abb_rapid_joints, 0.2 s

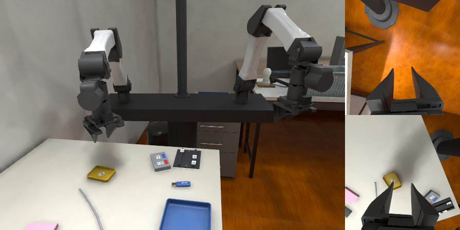R joints 10 45 61 72 90 -37, 490 -246 890, 3 1 -100, -73 68 -1, 45. L joints -20 15 106 59 90 1, 329 396 898, 0 -1 -100, -36 93 -1, 45. Camera 1102 73 1250, -91 -10 -41, -10 99 -3
T_ROB_R: MoveAbsJ [10.4,45.0,61.2,71.8,89.6,-36.8], vmax, fine, tool0;
T_ROB_R: g_MoveTo 44.8;
T_ROB_L: MoveAbsJ [-20.1,14.9,105.7,59.3,89.6,0.8], vmax, fine, tool0;
T_ROB_L: g_MoveTo 44.9;

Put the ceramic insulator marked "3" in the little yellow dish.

T_ROB_R: MoveAbsJ [10.4,45.0,60.9,71.8,89.6,-36.8], vmax, fine, tool0;
